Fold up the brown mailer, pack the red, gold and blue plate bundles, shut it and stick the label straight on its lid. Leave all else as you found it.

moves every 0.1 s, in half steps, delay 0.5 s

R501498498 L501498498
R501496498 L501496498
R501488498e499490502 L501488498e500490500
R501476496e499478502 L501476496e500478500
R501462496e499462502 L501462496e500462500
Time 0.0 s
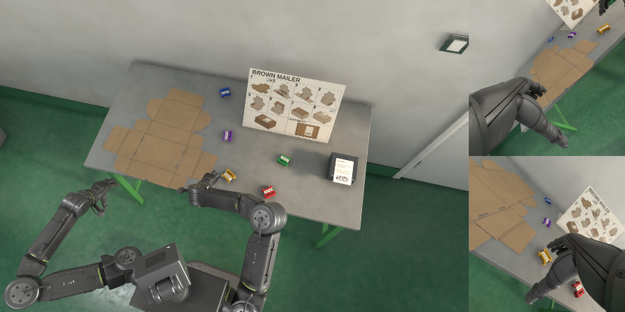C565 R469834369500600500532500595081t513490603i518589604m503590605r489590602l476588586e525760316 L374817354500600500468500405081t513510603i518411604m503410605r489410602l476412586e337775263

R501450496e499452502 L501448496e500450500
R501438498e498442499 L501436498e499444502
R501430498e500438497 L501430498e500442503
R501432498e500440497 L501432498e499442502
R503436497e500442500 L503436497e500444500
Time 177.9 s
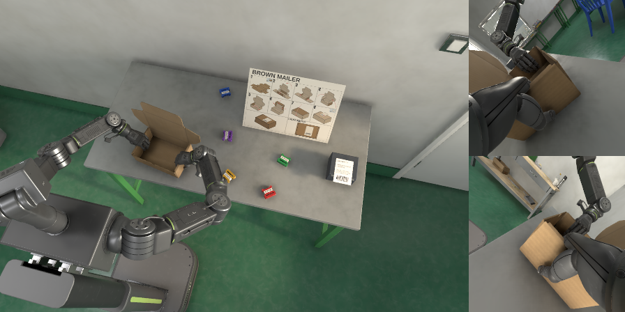C565 R435861402485599503403485520004t514532603i519549606m504547605r489545601l477545591e480792334 L386861426513599494410514542004t513470602i515454604m503453603r489452601l476453593e325791386

hold
Rt496514494i499488495 L493522499t502486495i502511496m500503499r500501500
R500504497t496513495m500496498 L493516499t501488496i502510496
Rt496512495i499489496 L494510498t501490497i501509497m500502500
R503504497 L493506496t501491498
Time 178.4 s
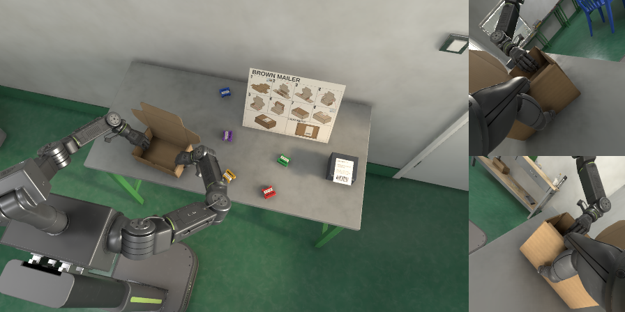C565 R435861402485599503403485520004t514531604i518549606m503547605r489545601l477545591e480792334 L386861426513599494410514542004t513470602i515454604m503453603r489452601l476453593e324791386

R504504495500498500500t496511496i499489496 L491504492497496500500i500508497
R504504495500492500500i499487495 L489504485497492500500t501492498i500508497l501503499
R505504497500488500500 L488504477498486499500
R505504497500484500500t496510496i499489495r500500501 L487504471498484499500
R507504498500484500500i500487495 L486504470498482499500i500507497
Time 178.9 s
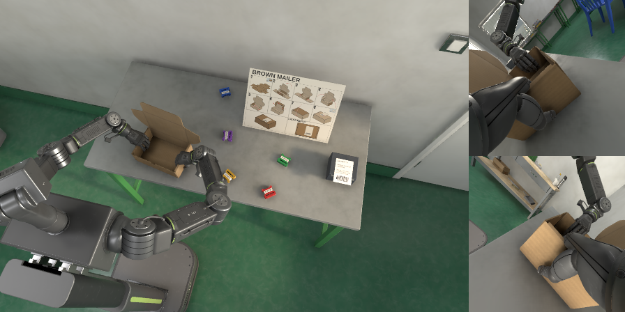C565 R435861402485599503403485520004t514531603i518549606m503547605r489546601l477545591e480792333 L386861426513599494410514542005t513470602i517454605m503453604r489452601l476453593e324791385

R507504498500482500500 L487504469498482499500
R507504498500482500500i500488495r500499500 L489504470498482499500
R507504498501482498500 L489504470498482499500t501490497i499510497m501504499l500503499
R507504498501486498500 L490504474498484499500
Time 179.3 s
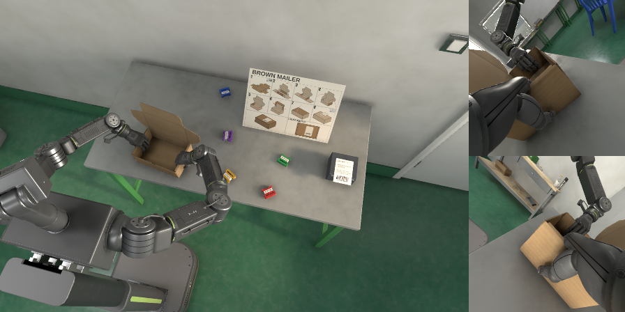C565 R436861402485599503403485517004t513532603i517550606m503547605r489546601l477545591e480792334 L386860425513599494409514540005t513471603i517454605m503453604r489452601l476453592e320792385

L491504482
Ri499489496r500498499
hold
hold
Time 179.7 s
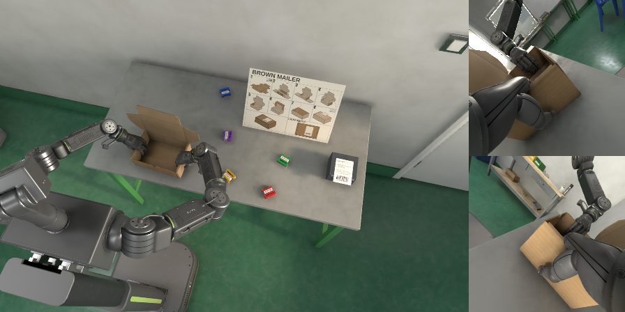C565 R436861402484599501402484507004t513532603i518550606m503547605r489546602l477545591e478791337 L384860420513599496406514530005t513471603i518453605m503453604r489452602l477453592e310794381

Rt497509497i499487495 Ll501503499
hold
R498498499500500500500 L498498499500500500500
hold
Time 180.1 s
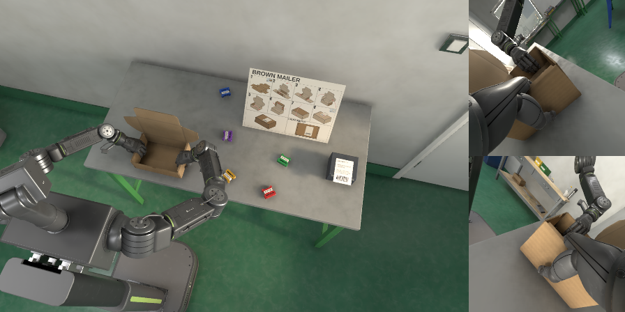C565 R437861402485599501401485503004t513532603i518550606m503547605r489545602l477545591e477791338 L384860418514599496404514525005t513471603i517454606m504453605r489452602l476453592e307794380

hold
Rt497510496r501500500 L498500499
L500498497500500500500
hold
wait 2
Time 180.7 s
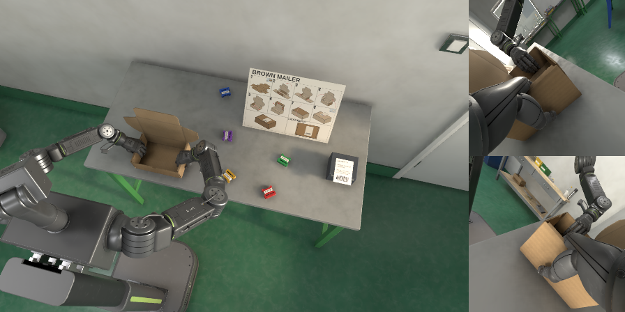C565 R436861402485599500401485503005t513531604i518549605m503547605r489545602l477545591e477791338 L384860418514599496404514526005t514471603i517454606m504453605r489453601l477453592e307794380

Rt498507498i500491497m501497499 L498500499t501492498i500506498m500502499r500500501l500501500
R503502497t499502499i500497499m500499499 L496502499t500498500i500502500m500501500r500499500
R504504495t500499500i500501500m500501500r500501500l500501500 L494504498498498499500t500501500i500499500m500499500l500499500
Rt500499500i500501500m500501500r500502500l500502500 L494506498i500499500m500499500r500499499l500498500
R504504495t500498500i500502500m500502500r500502500l500503500 Lt500502499i500498499m500498499r500498500l500498500
Rt500497500i500502500m500502500r500503500l500503500 Lt500503500m500498500r500497500l500498500
Rt499493500i500505499m500508499r500508500l500508500 Lt500507501i500492499m500491500r500492500l500496499
Rt499487501i500512499m500513500r500514500l499515501 Lt499513501i500483499m500486500r500490500l500483499
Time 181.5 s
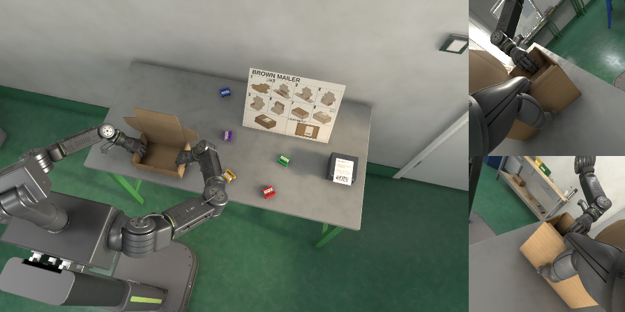C565 R437861402485599500401485503006t514531604i518550606m503548605r490546602l477545591e477791338 L384860418513599496404514526006t514472603i518453606m504453605r489452602l477453593e307794380

Rt499483501i500518498m500516500r500518500l500519501 Lt499517501i500481500m500484500r500485501l500479499
Rt500481501i499524498m500518501r500520500l498521500 Lt499520501i500481500m500482500r500483501l502472496
Rt500481500i499522498m500518500r500516501l500519498 Lt500520500i500483500m500482500r500484501l502478494
Ri500510501r500513500l501512497 Lt500512500i500489500r500486500l501491498
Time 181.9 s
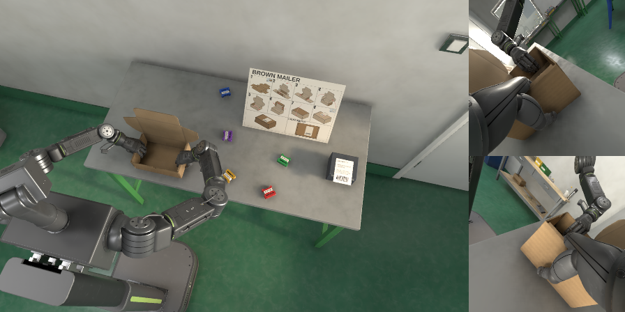C565 R437861402485599500401485503011t514528604i518553606m503550605r490549602l477548591e477791338 L383860417514599496404514525011t514474603i518451605m504450605r489449601l477450593e307794379

Ri500501502l502506498 Lt500505500l499500501
Ll499502501
Lt500499500
Lr500499500
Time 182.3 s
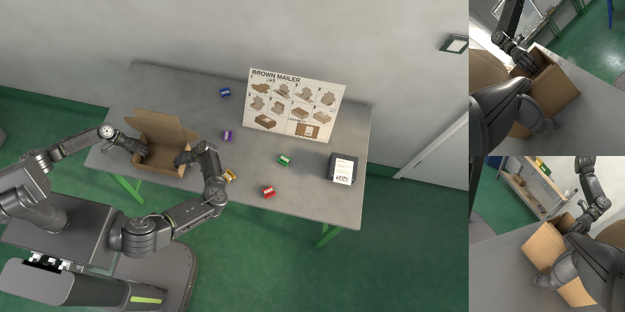C565 R437861402485599500401485503050t513510605i517575604m503569605r490570602l475571592e477791338 L383860418514599496404514525051t513493605i518429605m504431605r489432603l477424591e307794379

R501498498 L497498497
R500484497l500501500 L498484499
R498462499 L500460497l499497499
R496426499 L503424497
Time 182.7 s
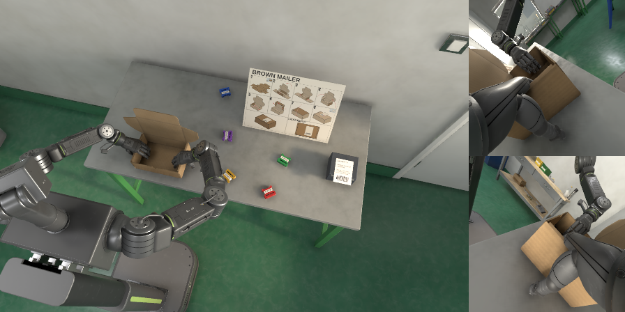C565 R437861402485599500401485503068t513500605i517580606m503579605r490579602l477580590e477791338 L383860418514599496404514525068t513502605i518421605m504421605r489421602l477419589e307794379

R497396495500504500500 L498394493501496498500l499498499
R498390483498516499500 L483388486500484500500
R503402468498532499500 L463402475499470502500
R504428454498548499500e565456427 L445428463499456502500e399452474
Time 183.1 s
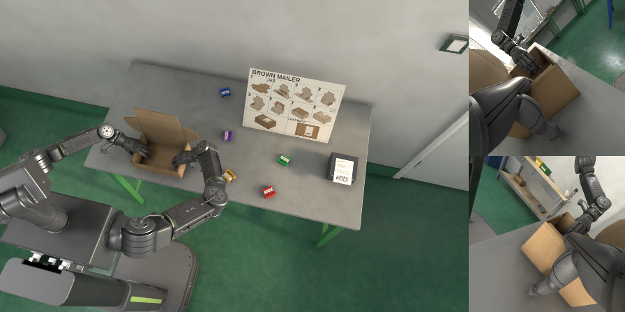C565 R437860402485599500401485503068t513499604i517579606m503579605r490579602l477580590e478791337 L383860418513599496404514525067t513501604i518421605m504421605r489421602l477422590e305793380

R505450447498556499500 L433452455499448502500l500501501e394454459
R506466443498560499500 L425466449497442503500
R506476443497560500500 L422474447497440503500l501500500
R507478444497562500500 L422474447497438503500
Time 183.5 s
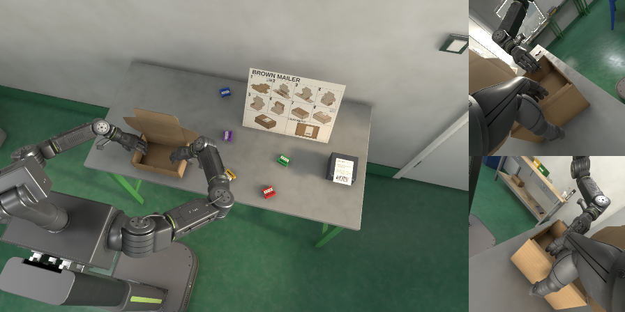C565 R437845401486599501401486507068t513499604i517579606m503579605r490579602l477580590e487784332 L382845417514599497403514521067t513501604i518421605m504421605r489420602l476420589e296787380

R507480444498562499500 L424476448497438503500l500499500
R507480444497562497500 L423476449499438502500
R506478443498560499500 L423476449499438502500
R504478444497560500500 L423476449499438504500
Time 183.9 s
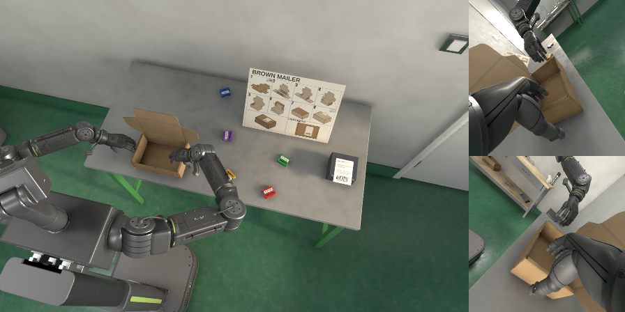C565 R438838395488599504406488532068t513499604i517579606m503579605r490579602l477580590e494779322 L373837411512599500401512497067t513501604i518421605m504421605r489420602l476420590e283781375

R506478445498562499500 L429476454499442504500
R506480445498562499500 L451482468500458503500
R507480451498558499500
R505484465500542500500 L491496492
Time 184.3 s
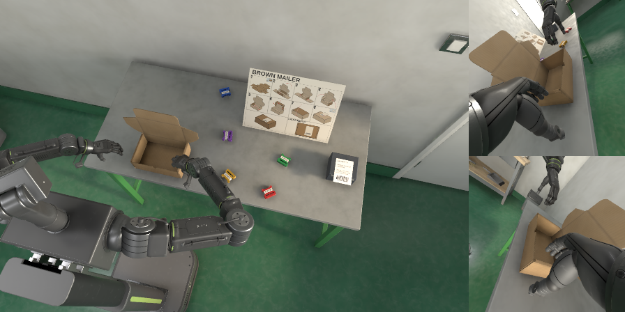C565 R440834385492599506425490565068t513499604i517579606m503579605r490579602l477580590e501772307 L359833402510599503409510459067t513501604i518421605m504421605r489420602l477420590e266773361

hold
hold
hold
hold
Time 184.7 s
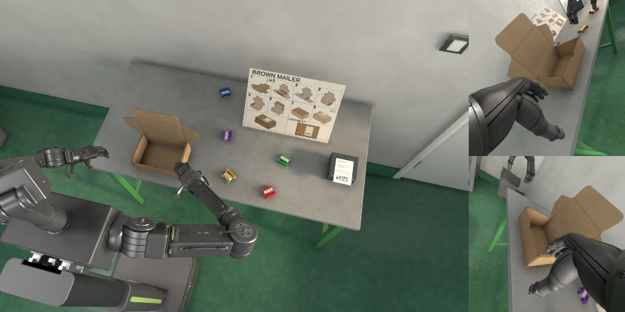C565 R441831376495600507450492586068t513499604i517579606m503579605r490579602l477580590e503769298 L349830396507600505424509435067t513501604i518421605m504421605r489420602l477420590e260767354

hold
R536512509498490499500t500496500i500504499m500504500r500504500l500504498
R575524523498480499500t500493499i500507499m500507500r500507500l499506497
R607534534497474497500
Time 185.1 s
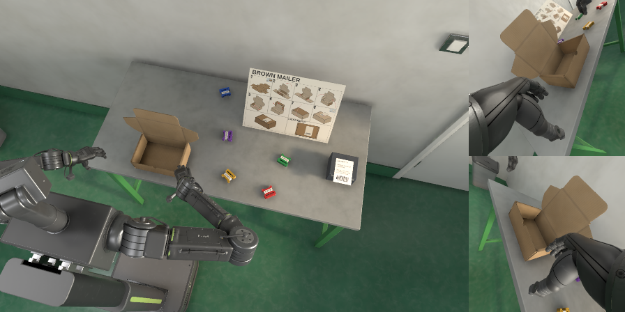C565 R442830373496600508463492592068t513499604i517579606m503579605r490579602l477580590e503769296 L348830395507600505426508434067t513501604i518421605m504421605r489420602l477420590e260767353

R620538539498472499500t500497500
R623538542498472499500
R623538542501474498500
R621540542501474498500l500502499
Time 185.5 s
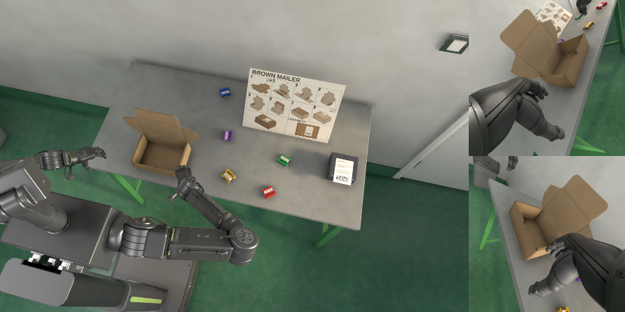C565 R446831374496600506459493591074t513496604i517583605m503583605r490583602l477581589e503767296 L348830395507600505426508434067t513501604i518421605m504421605r489420602l477420590e260767353

R618544540501474498500
R615546540501476498500
R609546538501478498500
R578534525501484498500
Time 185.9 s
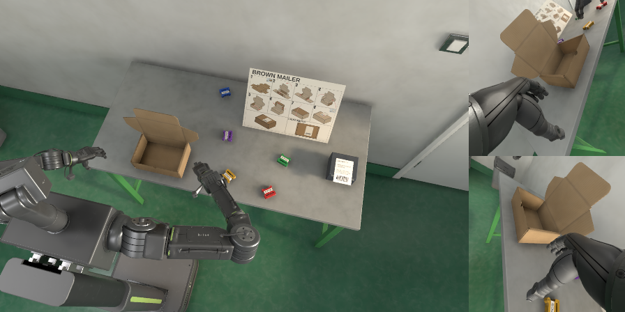C565 R465838381496600504445495583081t513493604i517586605m503586605r490586602l477584588e504764298 L348830395507600505426508434067t513501604i518421605m504421605r489420602l477420590e260767353

R544520513
hold
hold
R498498499500500500500
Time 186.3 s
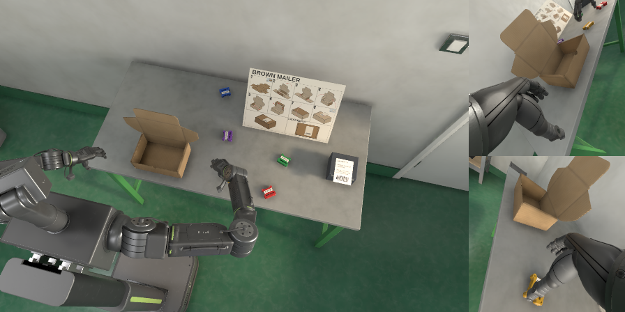C565 R484845388496600503435495576081t513493604i517586605m503586605r490586602l476585587e502770304 L348830395507600505426508434067t513501604i518421605m504421605r489420602l477420590e260767353

R498498499
hold
R498504499t500503500i500495500m500497500r500498500l500498501
R496524499t500505500i500493500m500495500r500495500l500496502
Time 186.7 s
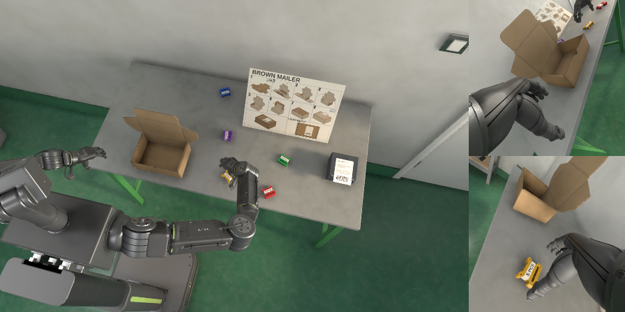C565 R489848389497600503432495573081t513493604i517586605m503586605r490586602l476585587e501773307 L348830395507600505426508434067t513501604i518421605m504421605r489420602l477420590e260767353

R493548499t500505500m500495500
R493560499t500505500i501494500m500495500r500495500
R494562501t500505500i501493500m500495500r500495500l500498501
R497556500t500505500i500493500m500495500r500495500l500498501
R498550499t500505500i500494500m500495500r500495500l500498501
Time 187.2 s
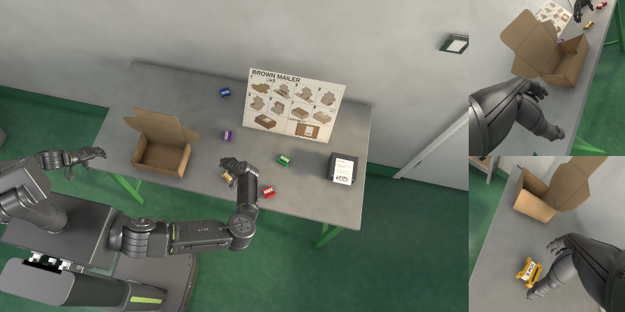C565 R489848390496600503432495573077t513495605i517583605m503585605r490585602l477584588e501773307 L348830395507600505426508434067t513501604i518421605m504421605r489420602l477420590e260767353

R498534496t500505500i500494500m500495500r500495500l500496501
Rt500505500i500494500m500495500r500495500l500496502
R500506497t500505500i500494500m500495500r500495500
Rt500505500i500495500m500495500r500495500l500493501
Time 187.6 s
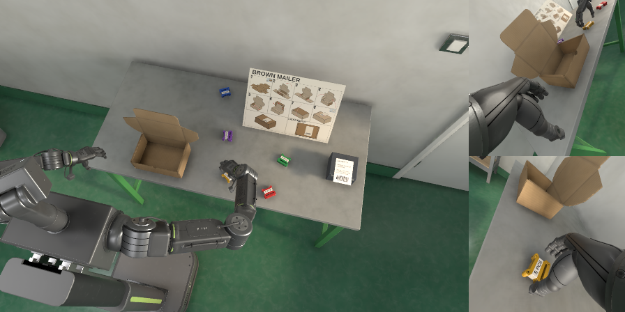C565 R488859390496600503432495573062t513502605i518574605m503578605r490578602l476581589e498779310 L348830395507600505426508434067t513501604i518421605m504421605r489420602l477420590e260767353

Rt500505500i500495500m500495500r500495500
Rt500505500i500495500m500495500r500495500l500495500
Rt500505500i500496500m500495500r500495500l500496500
Rt500506500i500496500m500495500r499495500l500495500
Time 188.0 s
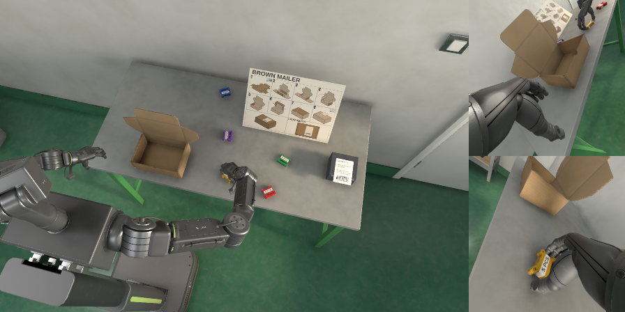C565 R488862390496600503432495573052t513505604i518568605m503573605r490573602l476577591e496782311 L348830395507600505426508434067t513501604i518421605m504421605r489420602l477420590e260767353

Ri500496500m500495500r499495500l500495500
Rt500506500i500496500m500495500r500495500l500495500
Rt500501500i500496500m501500500r500495500l500495500
Ri500496500m500501500r501500500l500495500
